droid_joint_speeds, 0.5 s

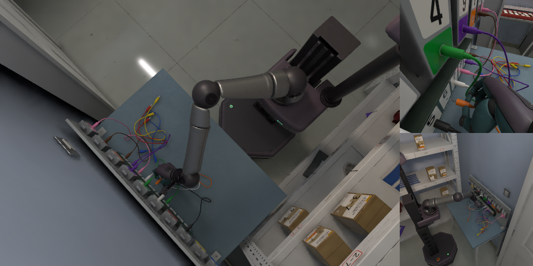R joints 30 74 51 79 73 -64 -20, 705 -86 81, 48 12 -87, 0 -99 -13, 1, tips 17 35 106, 18 57 108, 6 45 63, -10 43 56, -22 41 51. Torso joints 747. Base. Camera 570 37 1497, -10 -11 -99, -74 68 0

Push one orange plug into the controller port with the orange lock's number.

[-0.04, 0.02, 0.01, -0.08, 0.06, -0.05, -0.01, 1.00, 0.000, 0.000, 0.000, 0.000, 0.000, 0.000, 0.000, 0.000, 0.000, 0.000, 0.000, 0.000, 0.000, 0.000, 0.000, 0.000, 0.000, 0.000, 0.000]
